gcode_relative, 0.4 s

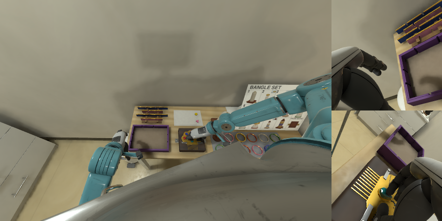R 262 -261 845, 1 2 -100, 36 93 2, 8, tips 17 29 106, 18 61 104, 6 44 74. L 318 98 950, 0 0 -100, -100 0 0, 96, tips 15 12 123, 21 -106 124, 4 -106 125. Base. Camera 99 -23 1483, 54 -19 -82, -33 -94 0

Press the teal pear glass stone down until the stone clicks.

T1 G91 G1 X-1.3 Y-0.2 Z9.8 A0.0 B0.0 C0.0 S13.4
T1 M100 (index) -1.1 2.8 1.8
